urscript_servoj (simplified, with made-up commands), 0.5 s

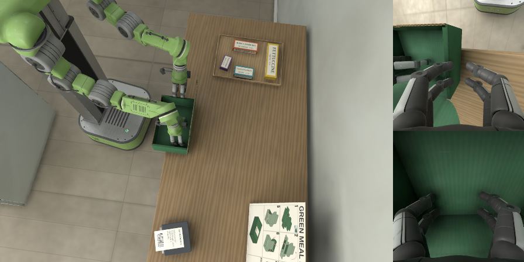R joints 4 2 61 43 44 -119 -62, 593 -215 821, 17 4 -98, -17 99 1, 80, tips 18 -49 147, 18 46 147, -18 48 147, -18 -48 147. L joints -20 -1 74 38 61 -125 -12, 531 -38 882, 6 -32 -94, -15 93 -33, 22, tips 18 21 146, 18 -16 143, -18 -17 144, -18 21 146. Torso joints 639. Base. Camera 779 -621 2089, -9 33 -94, 96 30 1
right: servoj([0.0656, 0.0338, 1.0669, 0.7564, 0.7650, -2.0848, -1.0873])
right: rq_move(93)
right: set_thumb([0.018, -0.049, 0.147])
right: set_index([0.018, 0.046, 0.147])
right: set_middle([-0.018, 0.048, 0.147])
right: set_ring([-0.018, -0.048, 0.147])
left: servoj([-0.3426, -0.0131, 1.2830, 0.6669, 1.0611, -2.1887, -0.2134])
left: rq_move(211)
left: set_thumb([0.018, 0.021, 0.146])
left: set_index([0.018, -0.016, 0.143])
left: set_middle([-0.018, -0.017, 0.144])
left: set_ring([-0.018, 0.021, 0.146])
set_torso([0.639])
set_base([0.000, 0.000, 0.0000])

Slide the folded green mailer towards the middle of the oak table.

right: servoj([0.0549, 0.0197, 1.0366, 0.7745, 0.7222, -2.0433, -1.1072])
right: rq_move(99)
right: set_thumb([0.018, -0.046, 0.147])
right: set_index([0.018, 0.047, 0.149])
right: set_middle([-0.018, 0.048, 0.146])
left: servoj([-0.3545, 0.0206, 1.3263, 0.6130, 1.0872, -2.2524, -0.1534])
left: rq_move(176)
left: set_index([0.018, -0.033, 0.150])
left: set_middle([-0.018, -0.033, 0.149])
set_torso([0.638])
set_base([0.000, 0.000, -0.0013])
